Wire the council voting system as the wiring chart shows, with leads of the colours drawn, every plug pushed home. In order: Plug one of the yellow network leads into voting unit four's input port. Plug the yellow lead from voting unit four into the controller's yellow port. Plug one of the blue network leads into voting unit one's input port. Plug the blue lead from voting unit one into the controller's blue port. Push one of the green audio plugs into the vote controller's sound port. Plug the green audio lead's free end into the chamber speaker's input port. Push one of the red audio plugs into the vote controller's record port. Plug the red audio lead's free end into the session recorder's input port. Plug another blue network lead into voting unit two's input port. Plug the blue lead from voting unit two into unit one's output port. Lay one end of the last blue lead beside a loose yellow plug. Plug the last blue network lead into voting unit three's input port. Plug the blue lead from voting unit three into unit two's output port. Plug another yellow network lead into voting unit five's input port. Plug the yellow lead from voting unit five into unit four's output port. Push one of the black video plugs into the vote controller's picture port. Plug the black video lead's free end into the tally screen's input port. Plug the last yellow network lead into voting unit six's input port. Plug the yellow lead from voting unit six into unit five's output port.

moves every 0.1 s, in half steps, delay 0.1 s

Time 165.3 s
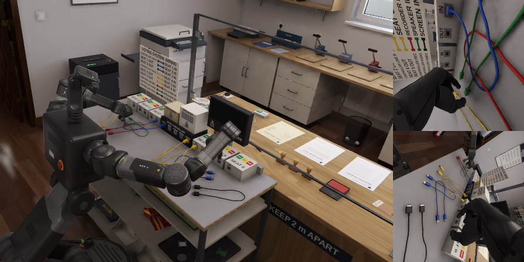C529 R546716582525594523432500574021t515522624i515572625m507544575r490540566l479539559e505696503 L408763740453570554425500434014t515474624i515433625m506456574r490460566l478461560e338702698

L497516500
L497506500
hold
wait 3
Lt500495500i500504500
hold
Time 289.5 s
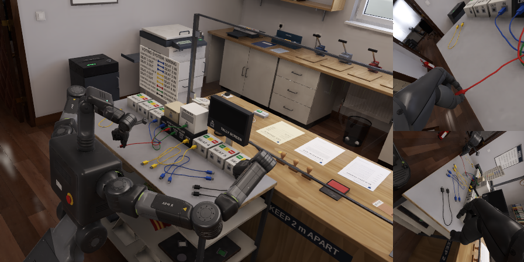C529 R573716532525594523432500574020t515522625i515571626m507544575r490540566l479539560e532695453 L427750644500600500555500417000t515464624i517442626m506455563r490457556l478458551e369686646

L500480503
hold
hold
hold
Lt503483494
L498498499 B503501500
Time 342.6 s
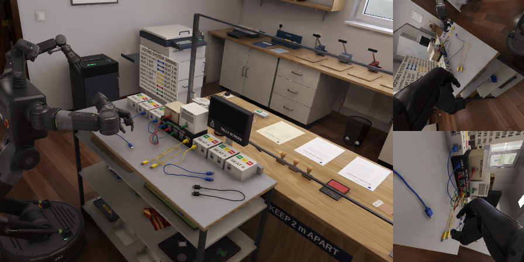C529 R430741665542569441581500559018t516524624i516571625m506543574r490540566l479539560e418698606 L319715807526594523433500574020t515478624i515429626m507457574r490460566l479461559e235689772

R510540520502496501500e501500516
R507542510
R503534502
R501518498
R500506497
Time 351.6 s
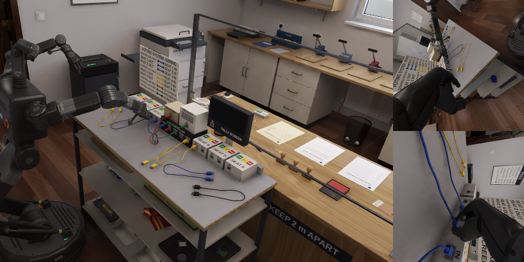C529 R447757738551570551430499572004t516533624i516559626m507545563r490543556l478542551e411681640 L319715807526594523433500574020t515478624i515429626m507457574r490460566l479461559e235689772

R509498504e501512506
R508496506e500510507 Le503500502
R507498505i501490497e500510507
R507496505t500510497i501489496e500508500
R504500501t500512496i502487495e501508498
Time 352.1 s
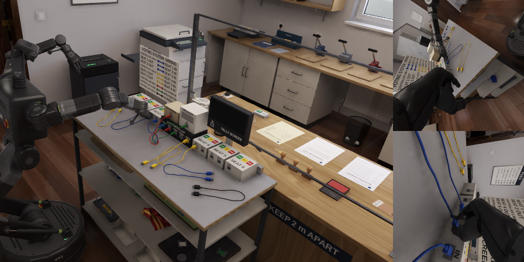C529 R448756740551570551430499572004t516532624i516559626m507545563r490543556l478542551e411683640 L319715807526594523433500574020t515478624i515429626m507457574r490460566l479461559e235690772

Rt500510497i502489496m500500499e502506501
Rt500512496i502488496l500500499
Rt500514496i503486495
Rt500516495i503485494
Rt500517494i503483493
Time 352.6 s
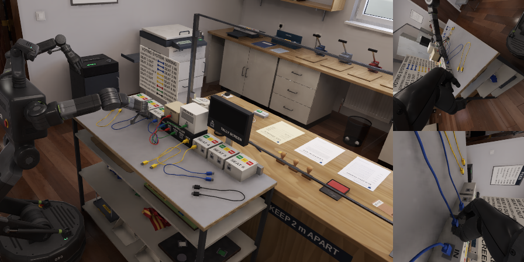C529 R449756740550570551430498572004t517533624i517558626m507545562r490543556l478542551e412684640 L319715807526594523433500574020t515478624i515429626m507457574r490460566l479461559e235689772

hold
Rt500519494i502482493
R504498501t502528488i504472486m500500501l500500501
R512500501t502532486i504469484
R516500502t502532485e501514506
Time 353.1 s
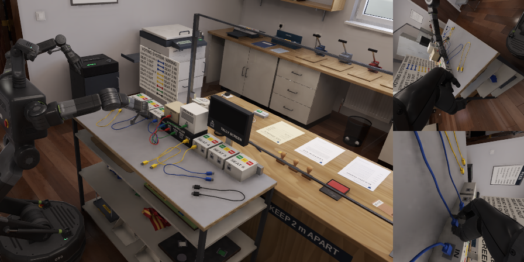C529 R449757740550570551430498572003t517533624i516558625m507545563r490543556l478542551e411684641 L319715807526594523433500574020t515478624i515429626m507457574r490460566l479461559e235689772

R518500503m500501500e503520502
R520500502i506468483
R525500503
hold
R522500503e501512506
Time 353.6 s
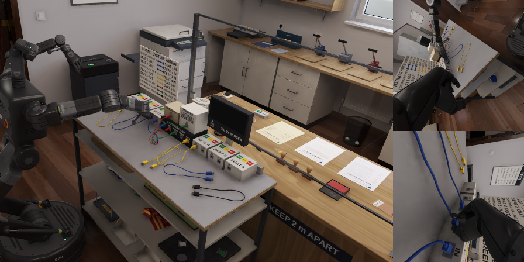C529 R451757741549570551429498571002t517535623i516559626m507545563r490543556l478542551e412687642 L319715806526594523433500574020t515478624i515429626m507457574r490460566l479461559e235689772

R517500504e502512501
R512500504e500508503
R511500505e498504503
Re498504506
hold
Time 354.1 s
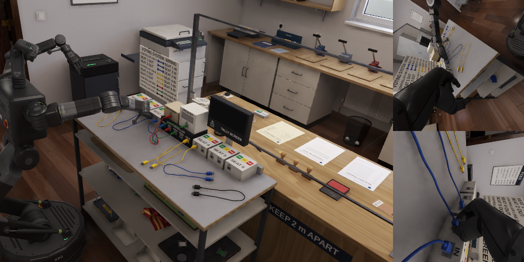C529 R451757742550570551430498571002t517535623i516559625m507545563r490543556l478542551e412688641 L319715806526594523433500574020t515478624i515429626m507457574r490460566l479461559e235690772

hold
hold
R507498500t501519493i503479491
R501498498500500500500t500503499i500496499
R501496498t500499500i500501500e503504492
R498494496t500499500i500502500
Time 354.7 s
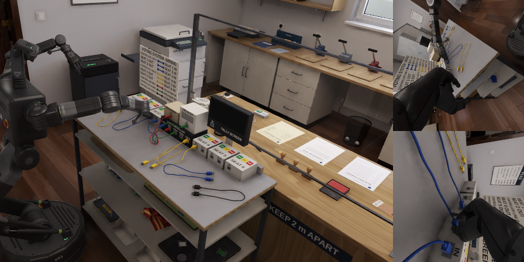C529 R451757742550570551430498571005t517533624i516559626m507545563r490543556l478542551e412688640 L319715807526594523433500574020t515478624i515429626m507457574r490460566l479461559e235690772

R489484485t500499500i500502500
R474468471t500499500i500502500e509474457
R467454450500504500500t499493500i500507500m500499503r500499502l500499502
R467450430500508500500i500508499m500500504r500498504l500499503
R474454413500510500500i500506500m499499507r500497504l501498505
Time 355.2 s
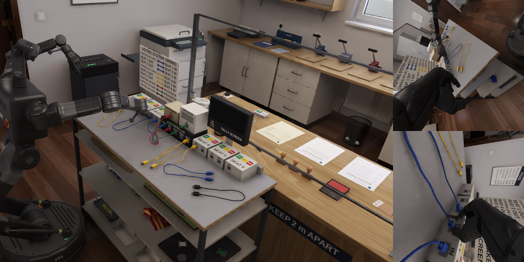C529 R446750735551570550431499572012t516528624i516566626m507545565r490542558l478541552e414679628 L319715807526594523433500574020t515478624i515429626m507457574r490460566l479461559e234689772

R482462401500512500500t499498500m499500506r500499505l500500503
R494472398500512500500m499499505r500499504l500500502
R502476398500514500500i499500500m500500502r500500504l500500502
R510482404499514502500m500500502e489490409
R517484411499512502500m500500502r500500502e492510408
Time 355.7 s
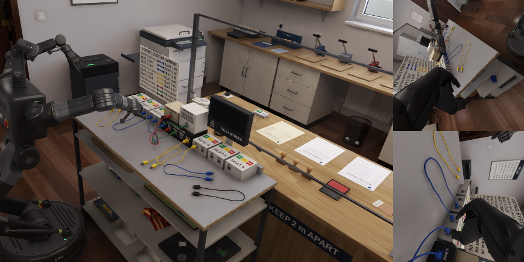C529 R443742710557569544439498579018t515524624i515570626m506544572r490540565l478540557e412670604 L319715807526594523433500574020t515478624i515429626m507457574r490460566l479461559e235689772

R530488410500512500500l501499502e492526408
R541486409500514500500e488528410
R553490405498518499500e486536414
R561490408498518499500e485546421
R566496412497518500500e485556428
